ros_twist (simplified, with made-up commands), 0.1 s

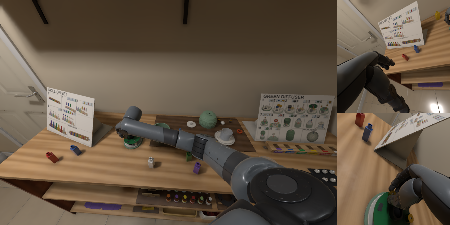R 664 9 60, -1 0 -100, 82 57 -1, 9, tips 16 34 123, 25 60 124, 6 60 124, -13 42 57. L 427 428 292, -1 1 -100, -100 0 1, 96, tips 17 13 122, 29 -106 123, 6 -107 125, -18 -107 121. Base. Head -25 38. Camera 128 -37 611, 71 -33 -62, -43 -90 0

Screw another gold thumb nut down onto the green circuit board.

right_twist: {linear: {x: 0.005, y: 0.002, z: 0.000}, angular: {x: -0.03, y: -0.01, z: -1.94}}
right_gripper: {position: 0.000}
right_thumb: {thumb_x: 0.000, thumb_y: 0.000, thumb_z: 0.000}
right_index: {index_x: 0.000, index_y: 0.000, index_z: 0.000}
right_middle: {middle_x: 0.000, middle_y: 0.000, middle_z: 0.000}
right_ring: {ring_x: 0.000, ring_y: 0.000, ring_z: 0.000}
left_twist: {linear: {x: 0.000, y: 0.000, z: 0.000}, angular: {x: 0.00, y: 0.00, z: 0.00}}
left_gripper: {position: 0.096}
left_thumb: {thumb_x: 0.000, thumb_y: 0.000, thumb_z: 0.000}
left_index: {index_x: 0.000, index_y: 0.000, index_z: 0.000}
left_middle: {middle_x: 0.000, middle_y: 0.000, middle_z: 0.000}
left_ring: {ring_x: 0.000, ring_y: 0.000, ring_z: 0.000}
cmd_vel: {linear: {x: 0.000, y: 0.000}, angular: {z: 0.00}}
head: {pan: 0.00, tilt: 0.00}
